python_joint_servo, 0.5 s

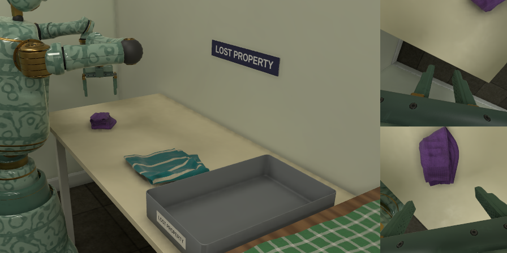R joints 103 16 -94 113 124 -105 60, 389 -13 164, 0 -1 -100, 94 -33 0, 110. L joints 89 59 -73 117 131 -123 24, 449 272 190, 0 0 -100, -97 -24 0, 34. Torso joints 263. Base. Camera -259 -1662 704, 52 77 -37, 83 -55 1
right.servo_j([1.795, 0.284, -1.636, 1.981, 2.158, -1.833, 1.044])
right.gripper.move(0.110)
left.servo_j([1.558, 1.032, -1.268, 2.049, 2.281, -2.144, 0.418])
left.gripper.move(0.034)
torso.move(0.263)
base.move(0.000, 0.000, 0.000)

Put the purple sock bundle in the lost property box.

right.servo_j([1.802, 0.225, -1.644, 1.943, 2.146, -1.808, 1.105])
left.servo_j([1.553, 1.049, -1.249, 2.040, 2.289, -2.161, 0.323])
